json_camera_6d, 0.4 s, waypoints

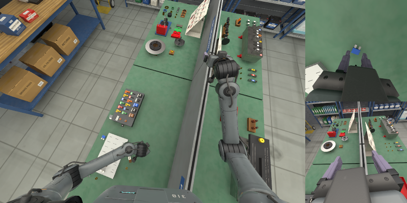R 343 -252 594, 23 -61 76, 97 17 -17, 94. L -59 362 846, 6 34 94, 63 72 -29, 37. Base. Camera 973, 0 -36 -93
{"right": {"position": [0.343, -0.252, 0.594], "rotation": [0.026, -0.778, -0.628, 0.972, 0.166, -0.165], "gripper": 0.094}, "left": {"position": [-0.059, 0.362, 0.846], "rotation": [0.775, -0.609, 0.171, 0.630, 0.719, -0.295], "gripper": 0.037}, "base": [0.000, 0.000, 0.000]}

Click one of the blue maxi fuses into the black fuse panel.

{"right": {"position": [0.343, -0.251, 0.594], "rotation": [0.027, -0.778, -0.628, 0.972, 0.167, -0.166], "gripper": 0.094}, "left": {"position": [-0.061, 0.363, 0.842], "rotation": [0.212, -0.956, 0.201, 0.950, 0.153, -0.273], "gripper": 0.037}, "base": [0.001, 0.000, 0.000]}
